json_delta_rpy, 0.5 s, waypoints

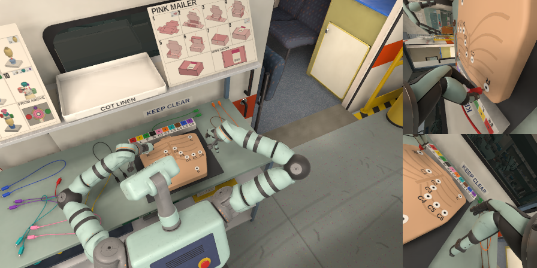R 441 -317 132, 0 0 -100, 100 0 0, 81, tips 13 -10 103, 18 89 104, 3 90 105. L 590 -36 86, 66 1 -75, 5 100 5, 3, tips 13 -28 104, 13 -49 106, 5 -38 53. Base. Camera -223 49 1096, 58 -27 -76, -44 -90 -2

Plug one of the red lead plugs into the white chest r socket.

{"right": {"position": {"x": 0.0, "y": 0.1, "z": 0.1}, "rotation": {"roll": -0.1, "pitch": 0.0, "yaw": 0.0}}, "left": {"position": {"x": -0.8, "y": -0.3, "z": -8.7}, "grip": 0.00, "thumb": {"thumb_x": 0.0, "thumb_y": -10.4, "thumb_z": -3.1}, "index": {"index_x": 1.7, "index_y": 10.8, "index_z": -3.8}, "middle": {"middle_x": 0.0, "middle_y": -0.1, "middle_z": 0.5}}}
